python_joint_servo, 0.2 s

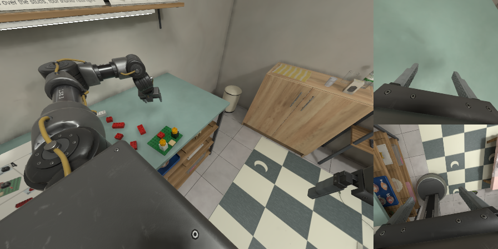R joints 125 30 -87 139 -78 35 -157, 348 -155 284, 0 0 -100, 0 -100 0, 110. L joints 96 81 -99 104 -74 -27 -24, 474 648 97, 36 33 -87, 72 -70 4, 84. Torso joints 684. Base. Head 40 47. Camera 111 74 580, 52 43 -74, 64 -77 1
right.servo_j([2.187, 0.529, -1.516, 2.422, -1.364, 0.612, -2.734])
right.gripper.move(0.110)
left.servo_j([1.676, 1.420, -1.721, 1.821, -1.297, -0.469, -0.416])
left.gripper.move(0.084)
torso.move(0.684)
base.move(0.000, 0.000, 0.000)
head.move(0.698, 0.819)

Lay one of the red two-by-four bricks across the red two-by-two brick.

right.servo_j([2.210, 0.530, -1.506, 2.409, -1.369, 0.644, -2.743])
left.servo_j([1.723, 1.420, -1.736, 1.826, -1.329, -0.456, -0.407])
torso.move(0.662)
